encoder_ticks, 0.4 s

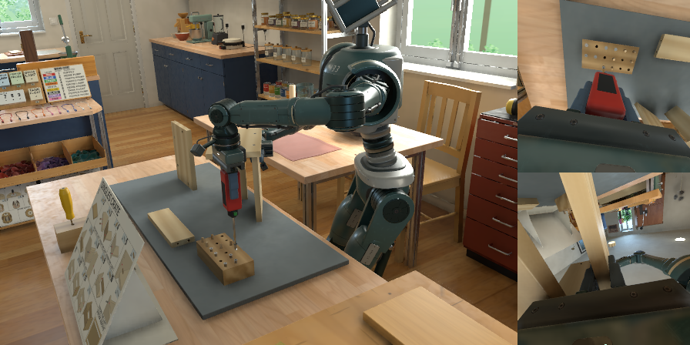R joints 26 36 -54 103 -48 40 91, 377 32 191, 0 100 0, -100 0 1, 18. L joints 113 72 -116 101 -84 85 52, 433 399 239, 0 0 -100, 42 -91 0, 42. Torso joints 441. Base. Camera 311 1535 737, 4 -93 -37, -100 -2 -5
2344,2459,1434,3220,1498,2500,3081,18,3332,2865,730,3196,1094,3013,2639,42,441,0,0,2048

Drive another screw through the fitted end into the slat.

2348,2460,1431,3222,1493,2498,3085,0,3361,2864,756,3190,1113,3065,2638,32,441,0,0,2048
